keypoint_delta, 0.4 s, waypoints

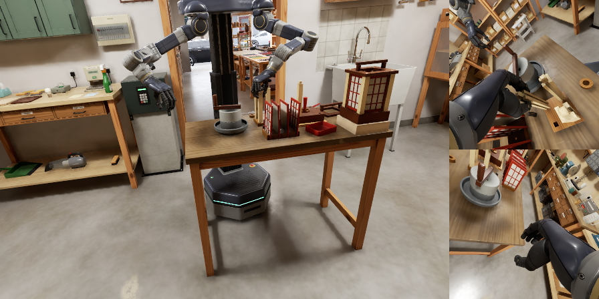R -293 300 1123, 0 100 0, 96 0 -29, 43, tips 15 18 124, 21 76 125, 4 77 125, -12 77 122, -27 79 109. L 163 333 1329, -2 100 0, 99 2 15, 17, tips 15 -30 124, 24 -61 125, 6 -62 125, -10 -40 64, -21 -39 58. Base. Camera 1303, -3 43 90, 100 8 0

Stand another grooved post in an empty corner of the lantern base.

R500500500504500499495500501t500500500i500500500m500500500r500500500l500500500 L500483500485500499514501503t502480494i499511496m500508497r500500496l501499497 B500500500
